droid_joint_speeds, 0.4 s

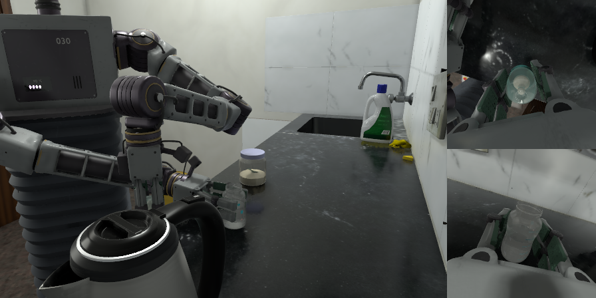R joints 61 -16 -112 68 -33 -48 -67, 489 404 54, 69 72 -12, 72 -69 -1, 52. L joints 44 42 -46 106 60 -106 -49, 538 214 88, 0 0 -100, 99 -11 0, 45. Torso joints 360. Camera 1088 193 377, -91 29 -29, 31 95 -3

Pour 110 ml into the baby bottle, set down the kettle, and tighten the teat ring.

[0.01, 0.00, 0.01, 0.01, 0.01, 0.00, -0.01, 0.63, 0.01, 0.03, 0.27, 0.09, 0.10, -0.28, 1.44, 0.68, -0.005]
